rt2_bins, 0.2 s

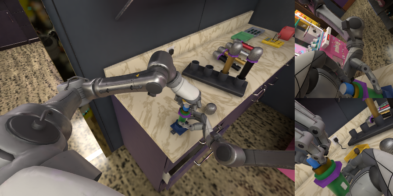R 543 105 80, -3 93 -35, 100 3 0, 35, tips 14 24 134, 25 75 136, 8 75 136, -11 72 131. L 540 107 169, 31 -1 -95, -5 100 -2, 18, tips 16 -34 134, 25 -69 135, 6 -67 135, -11 -63 131. Base. Camera 124 43 640, 58 36 -73, 52 -85 0

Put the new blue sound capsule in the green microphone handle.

0 128 117 133 128 128 128 143 127 123 128 128 133 128 128 133 128 128 135 128 128 128 128 128 128 128 246 127 131 129 128 127 128 128 128 129 128 128 128 128 128 128
